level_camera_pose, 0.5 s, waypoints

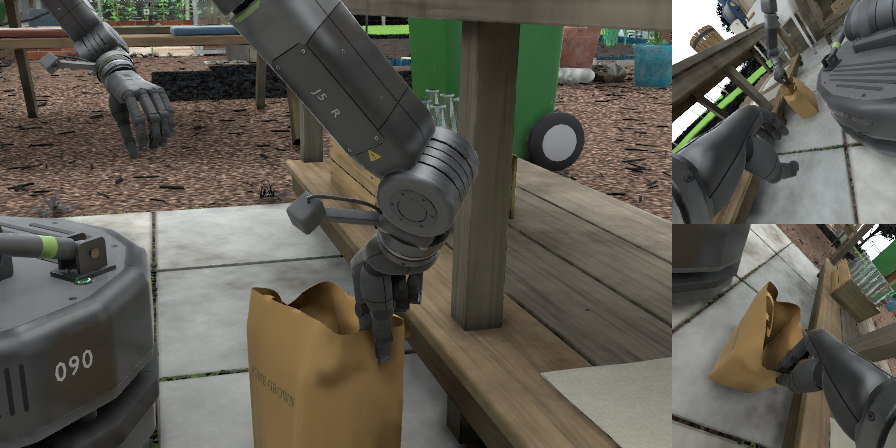R 39 338 712, 0 100 0, -21 0 98, 0, tips 11 37 125, 22 45 124, 6 50 126, -10 43 56, -22 42 51. L -321 223 1212, 21 94 -27, -57 34 75, 44, tips 15 -17 124, 21 -76 126, 4 -77 125, -13 -77 121, -27 -79 109. Camera 550, 0 28 96, 100 1 0
R510585428500600500479500598000t500500500i500500500m500500500r500500500l500500500 L420556553521594473443534575044t500500500i500500500m500500500r500500500l500500500

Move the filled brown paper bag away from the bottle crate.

R515587430500600500482500598000t506520493i499496499m499491495r500499501l501499501 Li500501500l499500501
